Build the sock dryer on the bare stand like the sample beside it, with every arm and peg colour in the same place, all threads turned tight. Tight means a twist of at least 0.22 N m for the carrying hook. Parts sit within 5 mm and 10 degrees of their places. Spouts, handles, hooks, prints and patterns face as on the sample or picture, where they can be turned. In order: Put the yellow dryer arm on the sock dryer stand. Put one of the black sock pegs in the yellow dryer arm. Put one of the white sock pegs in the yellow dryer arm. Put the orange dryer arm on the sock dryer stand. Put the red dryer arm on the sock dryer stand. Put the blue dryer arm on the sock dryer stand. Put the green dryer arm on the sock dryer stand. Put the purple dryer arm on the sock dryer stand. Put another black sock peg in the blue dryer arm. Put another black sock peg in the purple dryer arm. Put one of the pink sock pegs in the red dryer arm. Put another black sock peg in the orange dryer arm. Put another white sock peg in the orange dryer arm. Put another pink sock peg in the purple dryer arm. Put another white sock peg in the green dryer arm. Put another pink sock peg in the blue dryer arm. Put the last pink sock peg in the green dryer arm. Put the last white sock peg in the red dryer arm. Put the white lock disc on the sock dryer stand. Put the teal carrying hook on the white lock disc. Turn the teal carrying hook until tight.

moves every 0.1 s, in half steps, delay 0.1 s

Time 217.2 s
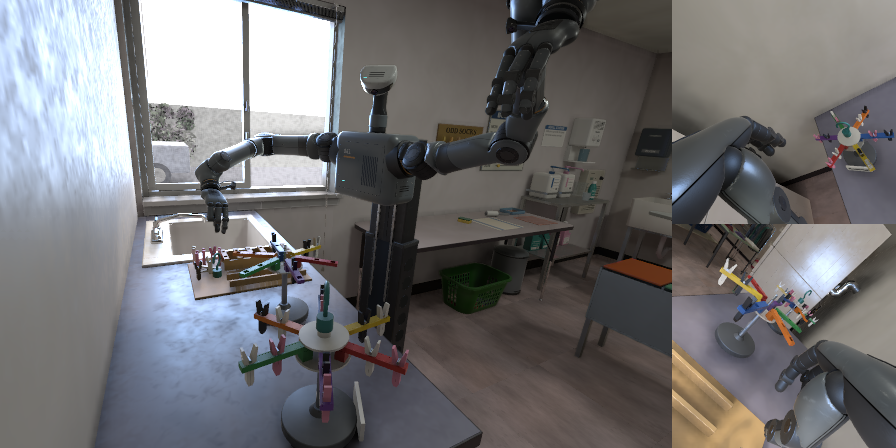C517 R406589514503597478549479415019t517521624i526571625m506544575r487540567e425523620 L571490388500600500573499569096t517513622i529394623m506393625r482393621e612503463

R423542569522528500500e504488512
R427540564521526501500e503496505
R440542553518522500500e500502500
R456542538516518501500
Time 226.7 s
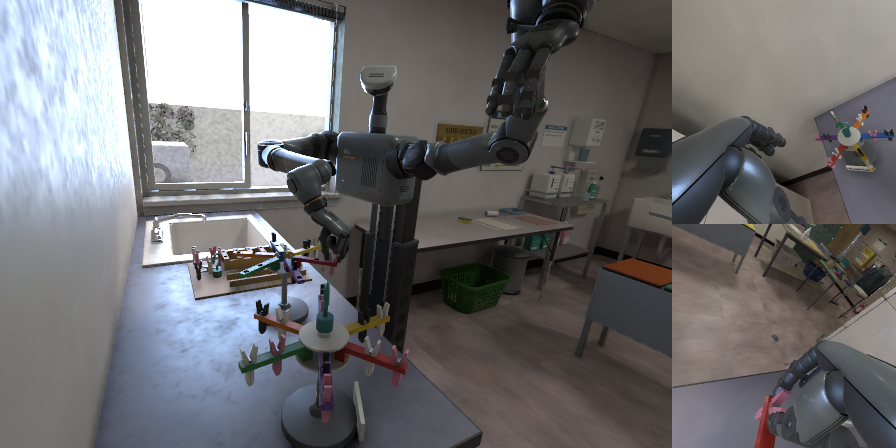C517 R503586460494600500594505466007t517529623i525561625m506545563r486542556e445526545 L571490388500600500573499569096t517513622i529394623m506393625r482393621e612503463

Rt501506499i499493498
Rt500500501i500499500
Rt500499500i500501500
Rt500499500i500502500
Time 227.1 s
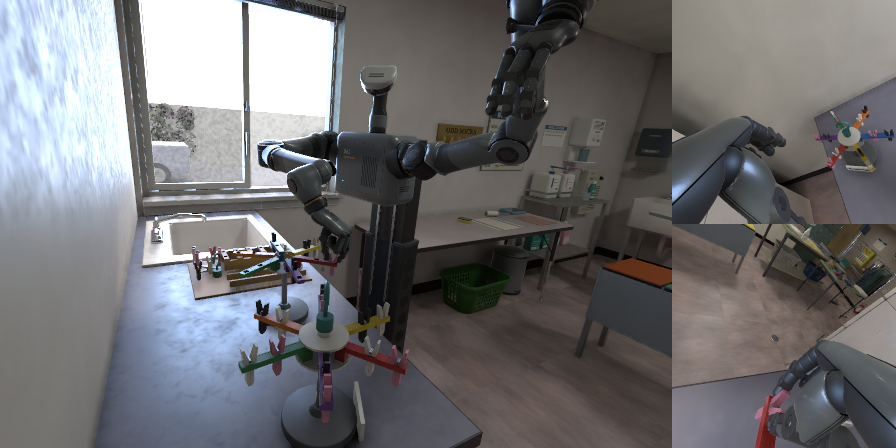C517 R503586460494600500594505466009t517528624i525562625m506545563r486542556e445526545 L571490388500600500573499569096t517513622i529394623m506393625r482393621e612503463

Rt500498499i500502499
Rt500498500i500502500
Rt500497500i500502500
Rt500499500i500503500m500499504r500499503
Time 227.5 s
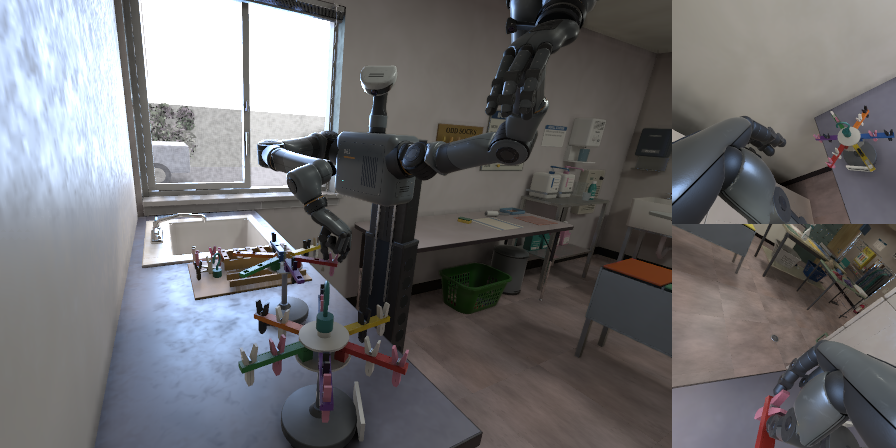C517 R503586460494600500594505466012t517526623i525564625m506545563r486542556e445526545 L571490388500600500573499569096t517513622i529394623m506393625r482393621e612503463

Rt500501500m500500506r500499505
Rt500501500m500500506r500500506
Rm500500506r500499506
Rm500500505r500499505
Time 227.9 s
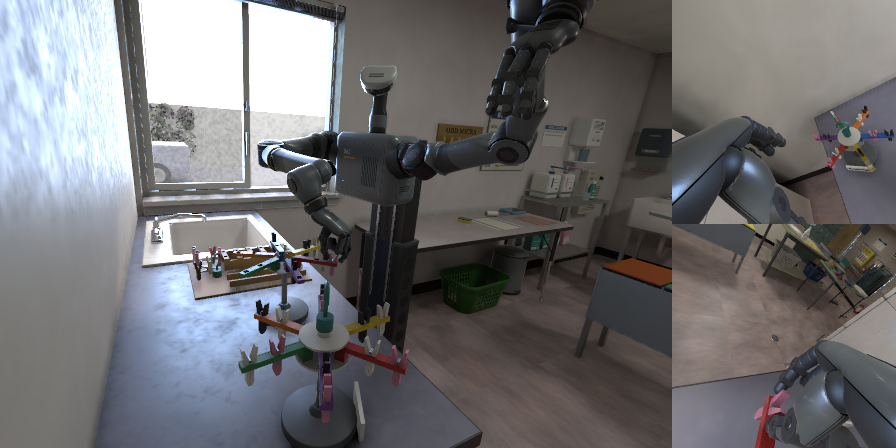C517 R503586460494600500594505466013t517526624i525566625m506545569r487542562e445526545 L571490388500600500573499569096t517513622i529394623m506393625r482393621e612503463

Rm500499505
R500492500r500500502
R500480500r500500501
R500470500502500499500
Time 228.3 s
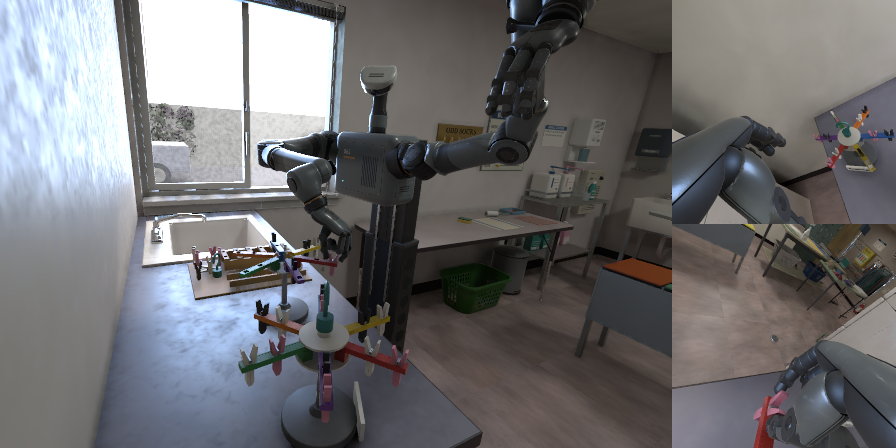C517 R503585460494600500594505466013t517526624i525567625m506544575r487541566e445526545 L571490388500600500573499569096t517513622i529394623m506393625r482393621e612503463

R498468501e498480501
R500476500
hold
R501498502
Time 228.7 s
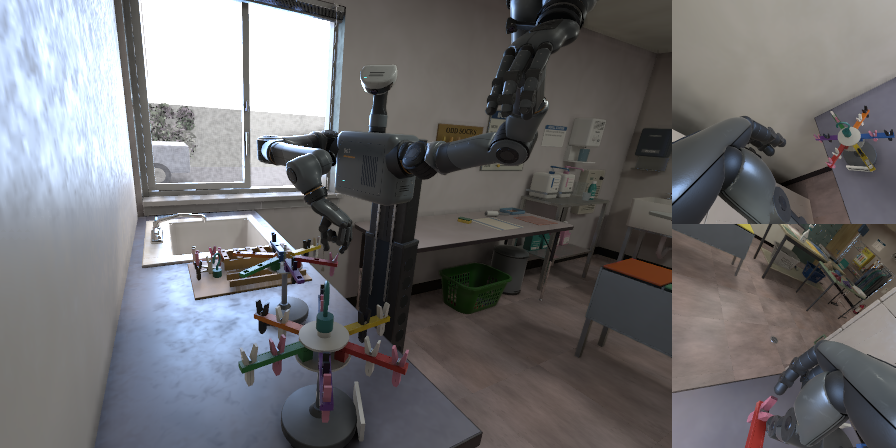C517 R503579460495600500594505466013t517526624i525567625m506544575r487540566e445523545 L571490388500600500573499569096t517513622i529394623m506393625r482393621e612503463

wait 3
R500500500
Rt500496501i501506501m500500504
Rt500484502i502518502m500505522
Rt500471501i503531501m500528543
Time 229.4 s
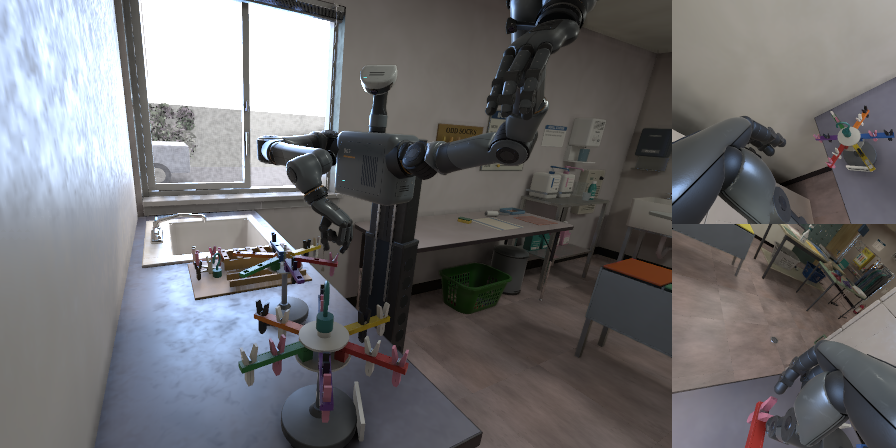C517 R503579460495600500594505466016t517524624i526570626m506543577r487540566e445523545 L571490388500600500573499569096t517513622i529394623m506393625r482393621e612503463

Rt500468498i503531498m500553544
Rt500476496i502520496m500556526
Ri501510497m500536506
Rm500517499
